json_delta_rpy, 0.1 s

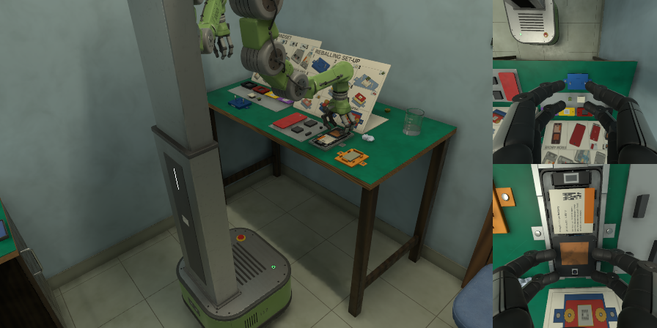R 517 -145 832, 1 0 -100, 0 100 0, 48, tips 18 -33 131, 18 31 131, -18 31 131, -18 -31 131. L 352 429 1086, 0 -1 -100, 1 100 -1, 29, tips 18 23 146, 18 -23 146, -18 -22 146, -18 23 146. Base. Camera -580 -1045 1585, 47 69 -54, 79 -60 -8

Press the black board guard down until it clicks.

{"right": {"grip": 0.36, "thumb": {"thumb_x": 0.0, "thumb_y": -0.1, "thumb_z": -2.5}, "index": {"index_x": 0.0, "index_y": 2.9, "index_z": 1.0}, "middle": {"middle_x": 0.0, "middle_y": 3.0, "middle_z": 1.0}, "ring": {"ring_x": 0.0, "ring_y": -4.0, "ring_z": 0.0}}}
